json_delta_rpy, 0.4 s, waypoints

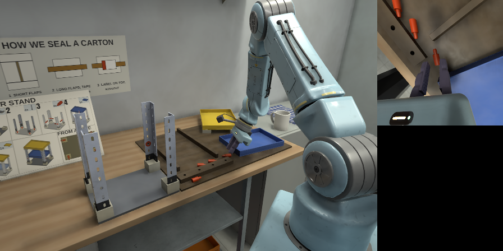R 417 -294 47, 35 31 -88, 67 -75 0, 21. Base. Camera 90 480 480, 52 -77 -38, -83 -56 -1

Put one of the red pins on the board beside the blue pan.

{"arm": {"position": {"x": -0.4, "y": 1.4, "z": -21.8}, "rotation": {"roll": 0.0, "pitch": 0.0, "yaw": 0.1}}, "base": {"forward": -0.1, "left": 0.0, "turn_left": 0.0}}
